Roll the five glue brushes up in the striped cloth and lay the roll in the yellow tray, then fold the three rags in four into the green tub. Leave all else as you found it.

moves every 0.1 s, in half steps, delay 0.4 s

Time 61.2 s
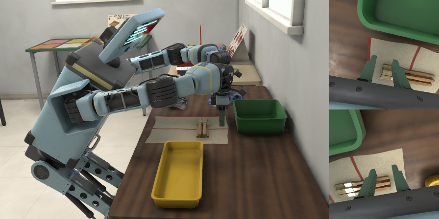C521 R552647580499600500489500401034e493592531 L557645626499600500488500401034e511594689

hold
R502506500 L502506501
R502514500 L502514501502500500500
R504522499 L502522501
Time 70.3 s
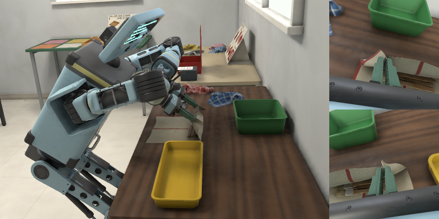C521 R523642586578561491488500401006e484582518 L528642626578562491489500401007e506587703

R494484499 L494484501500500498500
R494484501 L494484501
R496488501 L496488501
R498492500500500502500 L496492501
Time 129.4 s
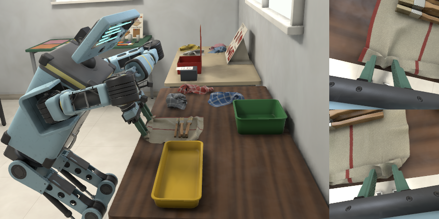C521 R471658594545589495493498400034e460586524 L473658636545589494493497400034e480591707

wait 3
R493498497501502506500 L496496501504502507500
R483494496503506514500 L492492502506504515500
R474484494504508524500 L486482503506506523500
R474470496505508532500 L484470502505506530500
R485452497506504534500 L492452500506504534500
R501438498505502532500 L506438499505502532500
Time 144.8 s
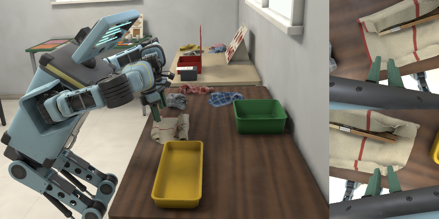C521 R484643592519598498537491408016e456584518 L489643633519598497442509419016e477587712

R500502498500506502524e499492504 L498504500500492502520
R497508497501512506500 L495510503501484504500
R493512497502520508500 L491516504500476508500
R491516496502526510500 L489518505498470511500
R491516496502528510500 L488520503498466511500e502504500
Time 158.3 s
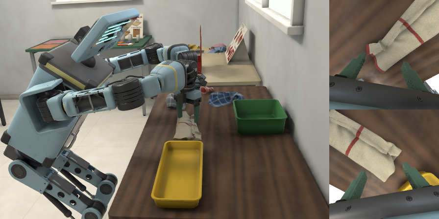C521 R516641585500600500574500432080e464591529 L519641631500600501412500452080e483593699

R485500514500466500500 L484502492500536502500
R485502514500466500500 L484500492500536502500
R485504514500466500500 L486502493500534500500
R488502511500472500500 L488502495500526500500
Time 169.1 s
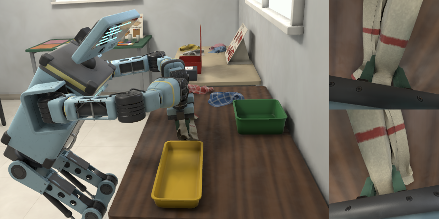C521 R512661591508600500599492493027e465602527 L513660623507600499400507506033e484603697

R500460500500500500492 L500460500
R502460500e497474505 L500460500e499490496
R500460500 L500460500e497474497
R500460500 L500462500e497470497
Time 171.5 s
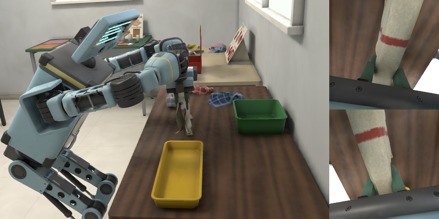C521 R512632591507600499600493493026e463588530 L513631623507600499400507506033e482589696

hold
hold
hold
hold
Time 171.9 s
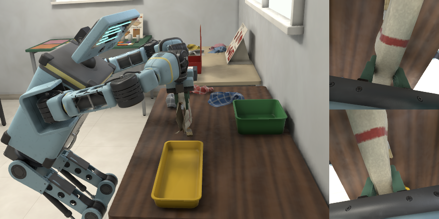C521 R512632591507600499600493493026e463588530 L513631623507600499400507506033e482589696

hold
hold
hold
hold
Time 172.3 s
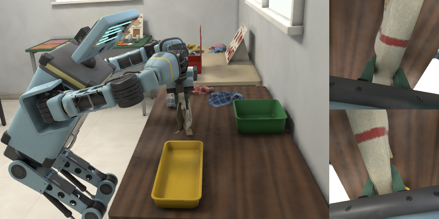C521 R512632591507600499600493493026e463588530 L513631623507600499400507506033e482589696

hold
hold
hold
hold
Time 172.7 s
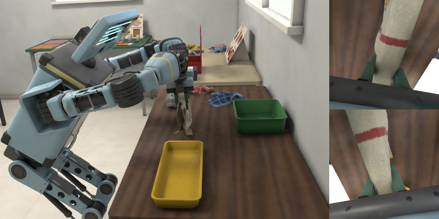C521 R512632591507600499600493493026e463588530 L513631623507600499400507506033e482589696

hold
hold
hold
hold
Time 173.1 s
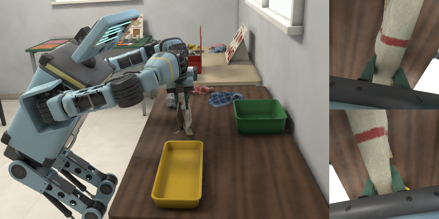C521 R512632591507600499600493493026e463588530 L513631623507600499400507506033e482589696

hold
hold
hold
hold
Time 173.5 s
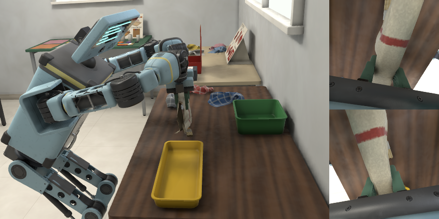C521 R512632591507600499600493493026e463588530 L513631623507600499400507506033e482589696

hold
hold
hold
hold
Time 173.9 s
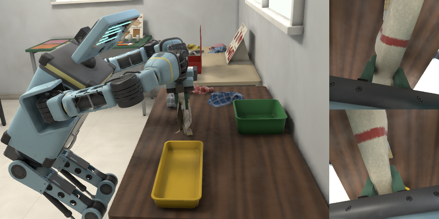C521 R512632591507600499600493493025e463588530 L513631623507600499400507506033e482589696

hold
hold
hold
hold
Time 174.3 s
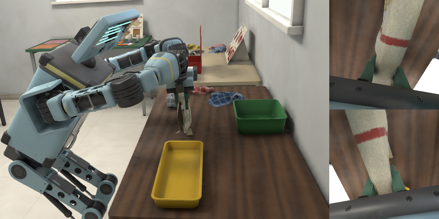C521 R512632591507600499600493493025e463588530 L513631623507600499400507506033e482589696

hold
hold
hold
hold
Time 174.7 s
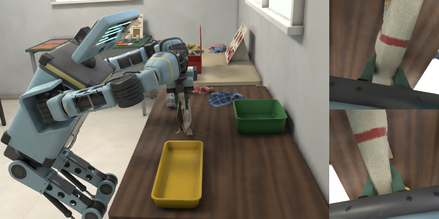C521 R512632591507600499600493493025e463588530 L513631623507600499400507506033e482589696

hold
hold
hold
hold
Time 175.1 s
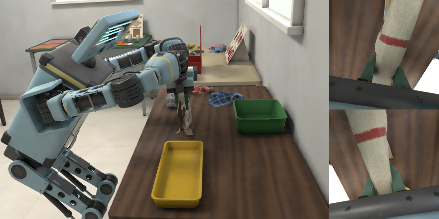C521 R512632591507600499600493493025e463588530 L513631623507600499400507506033e482589696

hold
hold
hold
hold
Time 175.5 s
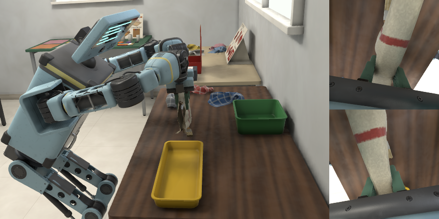C521 R512632591507600499600493493025e463588530 L513631623507600499400507506033e482589696

hold
hold
hold
hold
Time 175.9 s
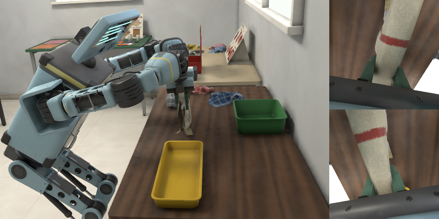C521 R512632591507600499600493493025e463588530 L514631623507600499400507506033e482589696

hold
hold
hold
hold
hold
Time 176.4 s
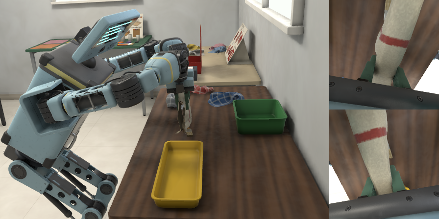C521 R512632591507600499600493493025e463588530 L514631623507600499400507506033e482589696

hold
hold
hold
hold
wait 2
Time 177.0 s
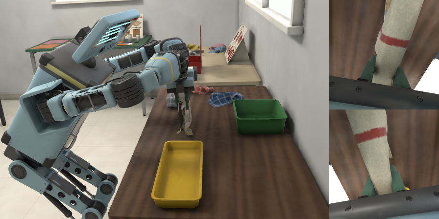C521 R512632591507600499599493493025e463588530 L514631623507600499400507506033e482589696

hold
hold
hold
hold
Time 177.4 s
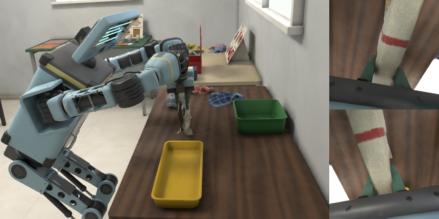C521 R512632591507600499599493493025e463588530 L514631623507600499400507506033e482589696

hold
hold
hold
hold
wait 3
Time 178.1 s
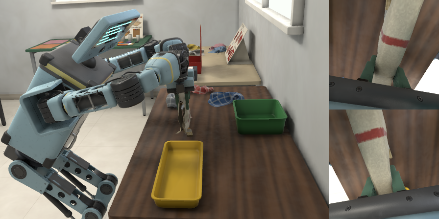C521 R512632591507600499599493493025e463588530 L514631623507600499400507506033e482589696

hold
hold
hold
hold
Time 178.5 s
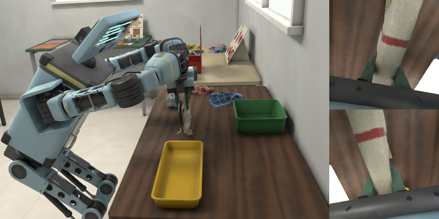C521 R512632591507600499599493493025e463588530 L514631623507600499400507506033e482589696

hold
hold
hold
hold
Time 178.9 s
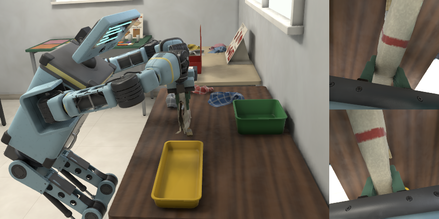C521 R513632591507600499599493493025e464588530 L514631623507600499400507506033e482589695

hold
hold
hold
hold
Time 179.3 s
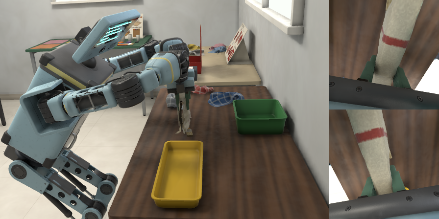C521 R513632591507600499599493493025e464588530 L514631623507600499400507506033e482589695

hold
hold
hold
hold
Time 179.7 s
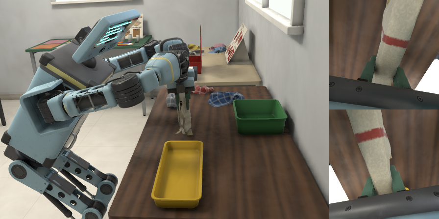C521 R513632591507600499599493493025e464588530 L514631623507600499400507506033e482589695

hold
hold
hold
hold
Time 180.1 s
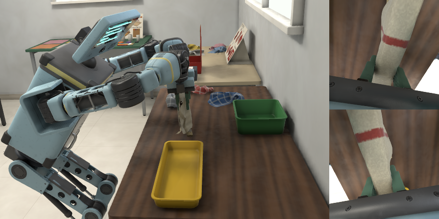C521 R513632591507600499599493493025e464588530 L514631623507600499400507506033e482589695

hold
hold
hold
hold
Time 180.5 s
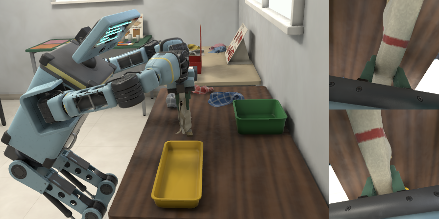C521 R513632591507600499599493493025e464588530 L514631623507600499400507506033e482589695

hold
hold
hold
hold
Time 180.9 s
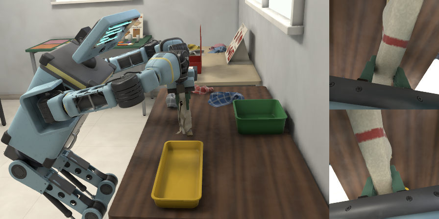C521 R513632591507600499599493493025e464588530 L514631623507600499400507506033e482589695

hold
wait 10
R484498502e494492493 L482500502
R474500502 L472500503
R462498503 L458500506
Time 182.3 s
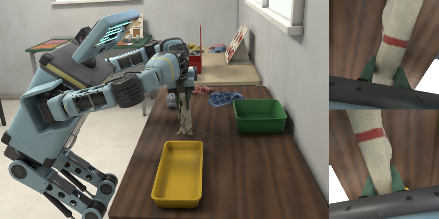C521 R513632591507600499600493493025e464588530 L514631623507600499400507506033e482589695

R452498505 L450498506
R448500506 L446500507e494492520
R448500506 L446500507
R448500506 L446500507
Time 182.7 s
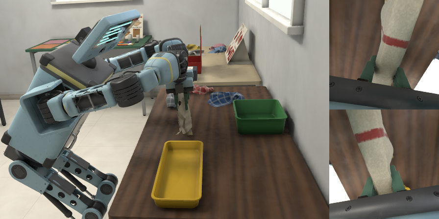C521 R511633592507600499600493493025e463588529 L512632623507600499400507506033e482589696

R446500507 L444502507
R446500507 L444500507
R448500504e491492488 L446500507
R448502504e492490492 L446500507
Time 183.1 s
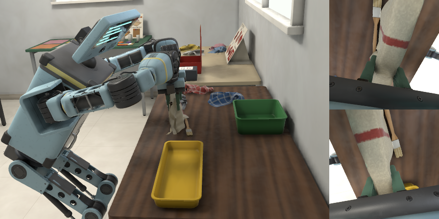C521 R502633593507600500599493493025e461587525 L503632624508600499400508506033e481588700

R448502506 L446500507
R446500507 L444500507e495490512
R448502504 L446502507e494488510
R448506504 L448506508
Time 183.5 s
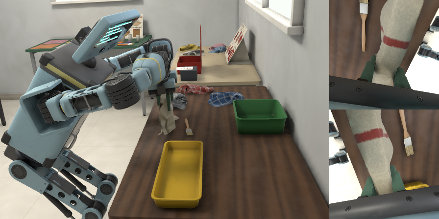C521 R492633594507600500599493493025e460586523 L494633625507600499400507507033e480588703

R454512505 L452512507
R472524503 L470524505
R492534500 L490534502
R512534497 L511536502
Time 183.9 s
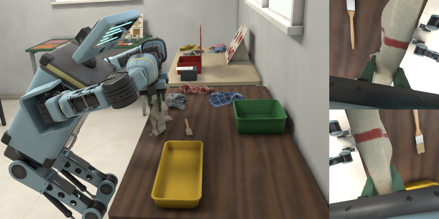C521 R482634595507600500599493493025e458585521 L484633626507600499401508507033e479586704

R524530496 L523532501
R530528495e505512503 L529530499
R530526495500498500500 L529528499
R532526495 L531526499
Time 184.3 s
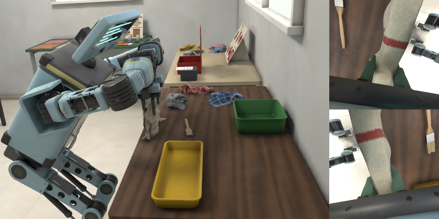C521 R477639595507600500599493493025e459588520 L479638627507600499400507506033e480588705

R532526495 L531526499
R534524494 L531526499
R534524494 L531526499
R534522494 L533524498
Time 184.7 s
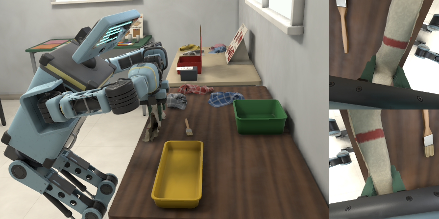C521 R484645595507600500600493493025e460591521 L486644626507600499400507506033e481592705

R534522494 L533524498e503510495
R535520494 L533522498
R534520494 L533522498
R528516495e504502507 L527518500
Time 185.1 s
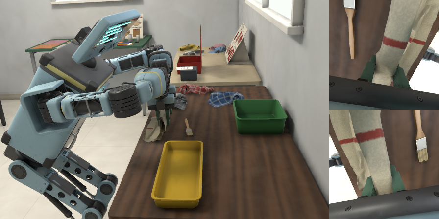C521 R492651594507600500600493493025e462595522 L494650625507600499400507506033e482596703

R518512498e504502507 L516514500
R508504498e500500500 L505508503
Re500500500
hold
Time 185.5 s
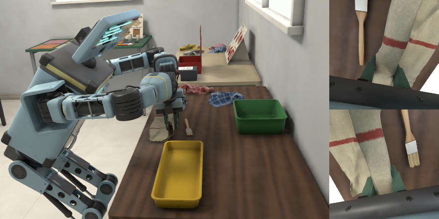C521 R500655593506600500600494493025e463599524 L502654624507600499400507506033e483599701

L494500501
hold
hold
hold
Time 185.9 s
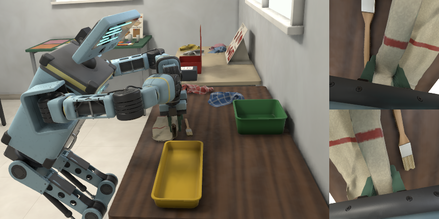C521 R503657593507600499600493493025e464599525 L505656624507600498400507506033e483600701

hold
hold
hold
hold
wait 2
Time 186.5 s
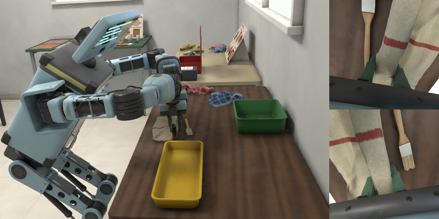C521 R503657593507600499600493493025e464599525 L505656624507600499400507506033e483600700

hold
hold
hold
hold
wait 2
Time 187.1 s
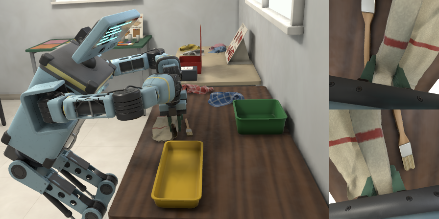C521 R503657593507600499600493493025e464599525 L505656624507600499400507506033e483600700

hold
hold
hold
hold
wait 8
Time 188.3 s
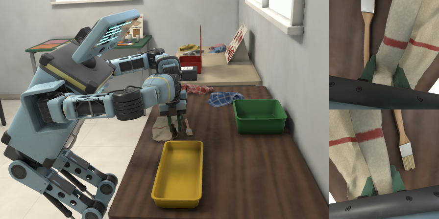C521 R503657593507600499600493493025e464599525 L505656624507600499400507506033e483600700

hold
hold
hold
hold
hold
